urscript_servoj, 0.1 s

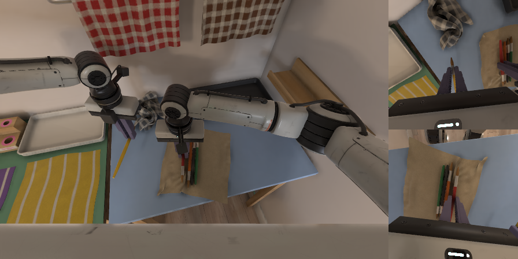R joints 63 6 -85 85 63 -90 79, 406 38 34, 0 0 -100, 2 100 0, 11. L joints 89 45 -107 101 86 -73 -131, 454 219 81, 0 0 -100, -14 -99 0, 11. Torso joints 376. Base. Head 0 56. Camera 141 0 573, 56 0 -83, 0 -100 0
servoj([1.0983, 0.0969, -1.4768, 1.4862, 1.0984, -1.5753, 1.3819]) # right
rq_move(233) # right
servoj([1.5501, 0.7873, -1.8668, 1.7694, 1.4926, -1.2715, -2.2852]) # left
rq_move(233) # left
set_torso([0.376])
set_base([0.000, 0.000, 0.0000])
set_head([0.0004, 0.9758])

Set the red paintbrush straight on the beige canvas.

servoj([1.0872, 0.1097, -1.4723, 1.4957, 1.0929, -1.5762, 1.4198]) # right
rq_move(245) # right
rq_move(244) # left
set_base([0.000, 0.000, -0.0001])
